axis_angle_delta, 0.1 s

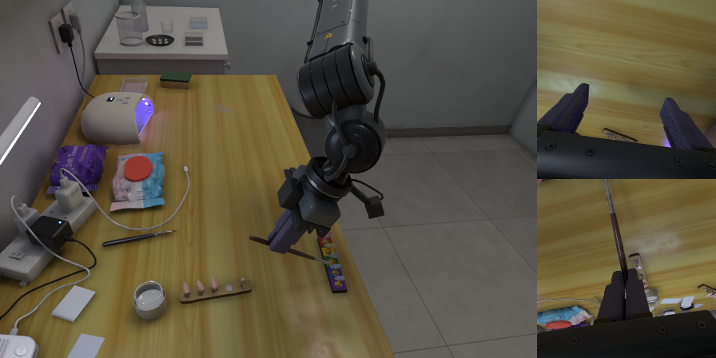R 404 -169 99, 40 -2 -91, 4 100 0, 8. L 434 167 116, 12 0 -99, 0 100 0, 94. Base. Camera 512 207 540, -16 -76 -63, -99 16 7

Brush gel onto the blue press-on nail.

right position: -0.1 0.1 0.4; rotation: -0.10 -0.99 0.00 1.1; gripper: 0.8
left position: 0.0 0.0 0.0
base: 0.0 0.0 0.0
